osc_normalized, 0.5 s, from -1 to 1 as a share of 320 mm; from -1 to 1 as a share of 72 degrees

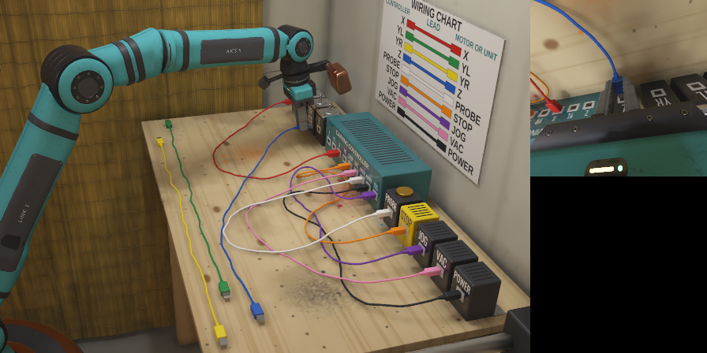R 876 378 901, 14 2 -99, -11 99 0, 16. Camera 518 -1138 1587, 15 87 -48, 99 -17 0

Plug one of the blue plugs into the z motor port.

[0.018, 0.001, -0.016, 0.000, 0.000, 0.000, 1.00]
